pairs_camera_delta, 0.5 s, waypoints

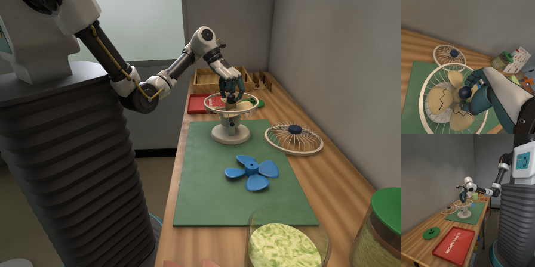R 112 -140 866, 5 87 49, 81 26 -53, 41, tips 14 19 124, 24 74 125, 6 75 125, -10 41 66, -22 39 59. Base. Camera 490, -5 -87 -49

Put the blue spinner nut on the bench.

position x=+0 y=+0 z=+0 rotation rx=+0.0 ry=-0.2 rz=+0.0 grip=-13 thumb thumb_x=+1 thumb_y=+7 thumb_z=+0 index index_x=+0 index_y=-6 index_z=+0 middle middle_x=+0 middle_y=-8 middle_z=+0 ring ring_x=+0 ring_y=+0 ring_z=+0 little little_x=+0 little_y=+0 little_z=-1 | base forward=+0 left=+0 turn_left=+0.1
